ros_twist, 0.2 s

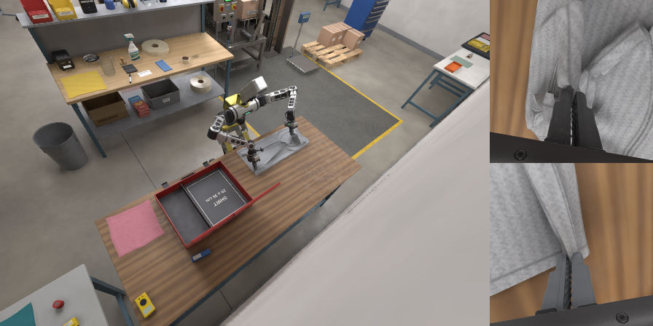R 532 -248 48, 51 -2 -86, 86 -3 51, 4. L 465 240 100, 46 -1 -89, -89 3 -46, 4. Base. Camera 1153 -1131 1512, -39 46 -80, 63 76 13

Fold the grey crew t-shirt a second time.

right_twist: {linear: {x: -0.025, y: -0.002, z: -0.024}, angular: {x: 0.01, y: -0.25, z: 0.00}}
right_gripper: {position: 0.000}
left_twist: {linear: {x: -0.070, y: -0.002, z: -0.084}, angular: {x: -0.04, y: -0.20, z: 0.00}}
left_gripper: {position: 0.006}
cmd_vel: {linear: {x: 0.000, y: 0.000}, angular: {z: 0.00}}
